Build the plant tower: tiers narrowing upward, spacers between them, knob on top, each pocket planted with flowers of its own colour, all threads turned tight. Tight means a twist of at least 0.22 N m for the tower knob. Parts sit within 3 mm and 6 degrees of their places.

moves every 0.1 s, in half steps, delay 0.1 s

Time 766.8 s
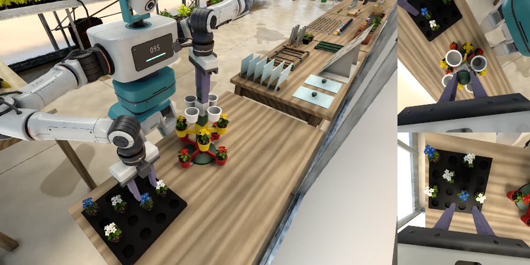C544 R457648333500600500565500576053e382576341 L503608408500600500467500594035e537545475

L499502502502612501500
L499502502502612501500e506520492
L499502502502612501500
L499502502502612501500
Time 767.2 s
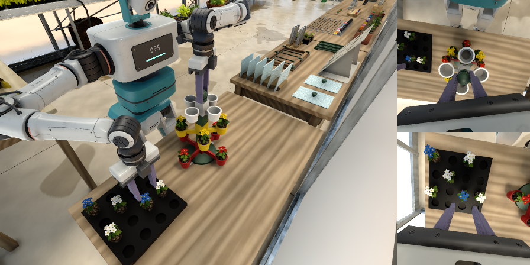C544 R457648333500600500565500576053e382576341 L503608408500600500550500587035e539551473

L499502502502612501500
L499502502500612500500
L500502503500612500500e502516494
L500502503500612500500
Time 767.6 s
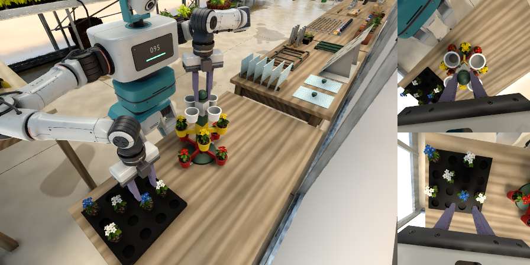C544 R457648333500600500565500576053e382576341 L503608407500600500596500530035e540556471

L500502503500604500500
L500502503500564500500
hold
hold
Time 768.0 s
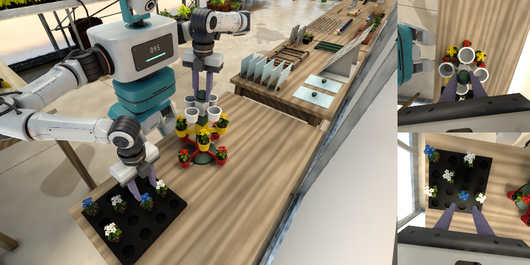C544 R457648333500600500565500576053e382576341 L503608407500600500592500460035e541560470

L502502501500500500500
hold
hold
L500502503500500500510
hold
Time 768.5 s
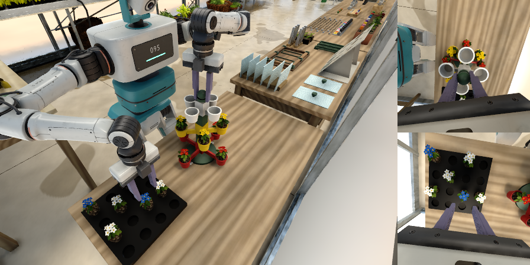C544 R457648333500600500565500576053e382576341 L503608407500600500591500459035e541560470

hold
L500500500500498500500
L500498497500490500500
L498500499500452500500
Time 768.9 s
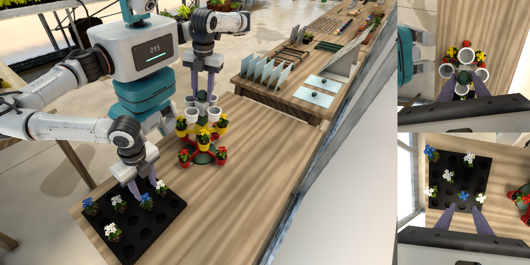C544 R457648333500600500565500576053e382576341 L503609408500600500592500460045e541560470

L500500500500410500500
L502500501500392500500e497476508
L500500500500388500500
L500500500500388500500
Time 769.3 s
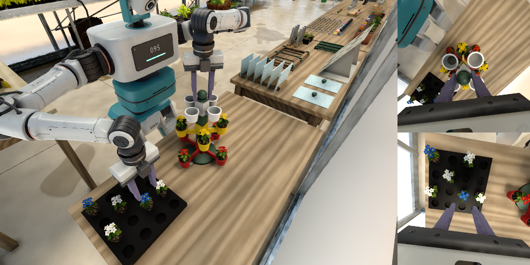C544 R457648333500600500565500576053e382576341 L503609408500600500597500526045e540557471

L500500500500388500500
L500500500500388500500e492474507
L500500500500388500500
L500498500500388500500
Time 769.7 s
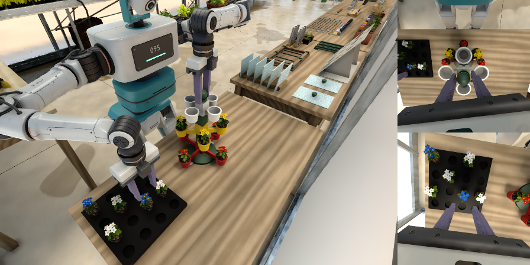C544 R457648333500600500565500576053e382576341 L503609408500600500543500590045e539552473

L500498500500388500500
L500500500500388500500e489472507
L500500500500388500500
L500500500500390500500
